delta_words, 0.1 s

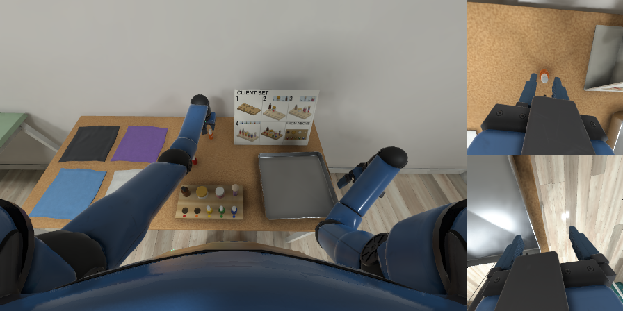R 512 710 295, 0 100 0, 100 0 0, 94. L -133 727 641, 4 96 27, 99 0 -14, 34. Base. Head 0 58. Camera 827, 0 85 53, 100 0 0

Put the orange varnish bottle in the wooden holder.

R right 0 L down 1 B500500500 E500500
